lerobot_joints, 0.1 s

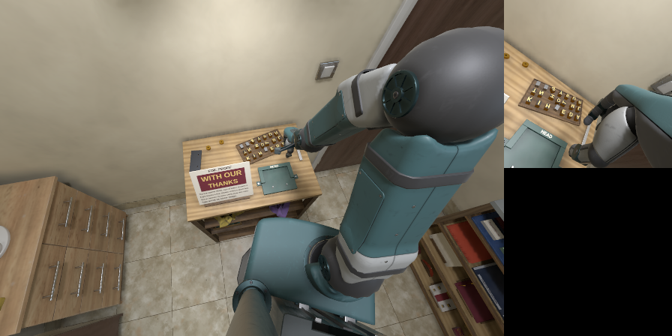R joints -21 18 140 -12 3, 435 159 285, -7 1 -100, 95 31 -6, 22, tips 15 21 124, 16 73 125, 6 43 74. Torso joints 879. Base. Head 14 63. Camera 0 187 950, 44 11 -89, 24 -97 0
{"j1.pos": -20.6, "j2.pos": 17.8, "j3.pos": 140.3, "j4.pos": -11.5, "j5.pos": 3.4, "grip.pos": 22, "thumb_x.pos": 15.1, "thumb_y.pos": 21.4, "thumb_z.pos": 124.1, "index_x.pos": 15.6, "index_y.pos": 72.6, "index_z.pos": 125.3, "middle_x.pos": 6.0, "middle_y.pos": 43.3, "middle_z.pos": 74.1, "t1.pos": 878.8, "forward.pos": 0.0, "left.pos": 0.0, "turn_left.pos": 0.0, "pan.pos": 14.0, "tilt.pos": 63.3}

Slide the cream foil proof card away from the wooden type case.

{"j1.pos": -28.4, "j2.pos": 19.4, "j3.pos": 134.7, "j4.pos": -2.3, "j5.pos": 10.3, "grip.pos": 23, "thumb_x.pos": 15.2, "thumb_y.pos": 21.0, "thumb_z.pos": 124.2, "index_x.pos": 15.5, "index_y.pos": 72.8, "index_z.pos": 125.3, "middle_x.pos": 5.9, "middle_y.pos": 43.3, "middle_z.pos": 74.2, "t1.pos": 878.8, "forward.pos": -0.1, "left.pos": 0.0, "turn_left.pos": 0.0, "pan.pos": 13.9, "tilt.pos": 63.2}
